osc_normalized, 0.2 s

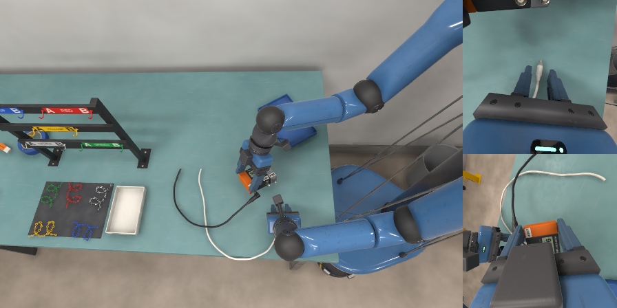R 569 156 137, 23 45 -86, 65 -73 -20, 69. L 454 208 38, 13 -61 -78, -98 -22 0, 34. Camera 476 480 1006, 16 -41 -90, -98 -20 -9

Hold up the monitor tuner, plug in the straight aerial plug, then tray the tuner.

[0.000, 0.000, 0.000, 0.000, 0.000, 0.000, -0.26, 0.012, -0.056, -0.070, -0.003, -0.011, -0.002, 0.28]
